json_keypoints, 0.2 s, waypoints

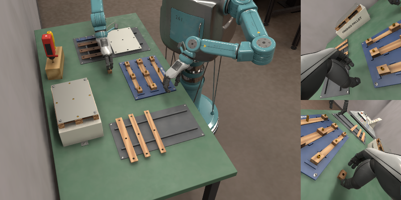R 508 -225 49, -1 0 -100, 63 77 0, 47, tips 15 16 124, 21 77 125, 4 78 125. L 478 139 64, 0 0 -100, -97 24 0, 39, tips 16 -20 124, 21 -73 125, 4 -74 125. Base. Camera 1388 675 1016, -58 -42 -70, -59 81 0
{"right": {"points": [508.7, -224.8, 169.5, 486.9, -250.7, 49.6, 529.1, -199.0, 49.3], "thumb": [14.9, 15.9, 124.5], "index": [21.4, 77.5, 125.4], "middle": [4.0, 77.7, 125.4]}, "left": {"points": [478.1, 138.6, 184.0, 449.9, 146.1, 64.0, 506.8, 131.9, 64.0], "thumb": [15.6, -19.8, 124.4], "index": [21.2, -73.2, 125.0], "middle": [3.6, -73.6, 125.3]}, "base": [0.0, 0.0, 0.000]}

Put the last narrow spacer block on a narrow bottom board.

{"right": {"points": [508.0, -223.9, 153.5, 486.2, -250.0, 33.6, 528.6, -198.1, 33.3], "thumb": [15.0, 15.6, 124.5], "index": [21.3, 77.7, 125.4], "middle": [4.0, 77.8, 125.4]}, "left": {"points": [478.2, 138.7, 183.9, 449.8, 146.3, 63.8, 507.1, 131.9, 63.9], "thumb": [15.7, -19.9, 124.4], "index": [21.2, -73.3, 125.0], "middle": [3.7, -73.7, 125.3]}, "base": [0.1, 0.1, 0.000]}
